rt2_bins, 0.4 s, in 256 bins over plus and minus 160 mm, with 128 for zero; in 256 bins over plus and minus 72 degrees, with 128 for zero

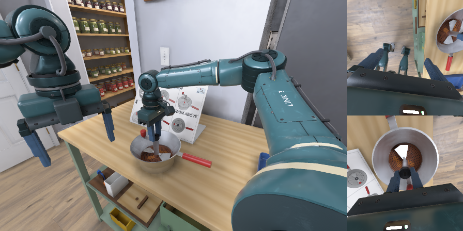R 499 -291 125, -1 -1 -100, -34 94 0, 28. L 412 -60 251, 0 0 -100, 0 -100 0, 110. Base. Camera 100 -57 453, 69 -56 -47, -63 -78 0

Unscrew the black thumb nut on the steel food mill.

0 128 128 128 128 128 113 167 128 128 128 128 128 128 0 128 128 128
